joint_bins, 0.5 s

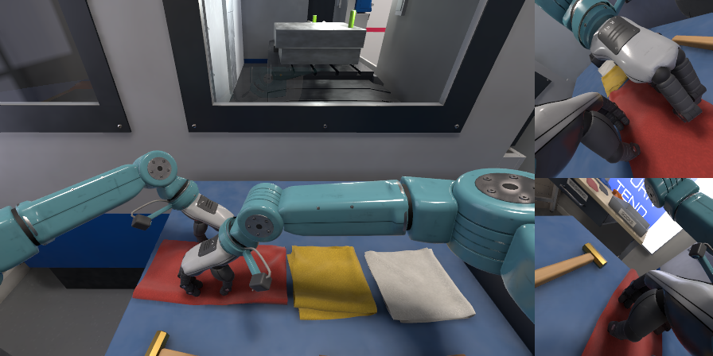R joints 99 9 -101 88 92 -42 -10, 469 110 16, 1 0 -100, 6 100 0, 37, tips 15 21 124, 21 73 125, 4 73 125. L joints 85 31 -76 75 104 -68 -57, 568 105 16, 0 0 -100, 5 100 0, 37, tips 15 -21 125, 21 -72 125, 4 -72 125. Torso joints 199. Base. Head 0 36. Camera 203 0 468, 81 0 -58, 0 -100 0

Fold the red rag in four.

127 128 128 127 127 128 128 64 128 134 128 128 123 128 128 121 128 127 128 128 127 128 128 127 56 128 120 129 128 135 128 128 134 128 128 128 128 128 128 128
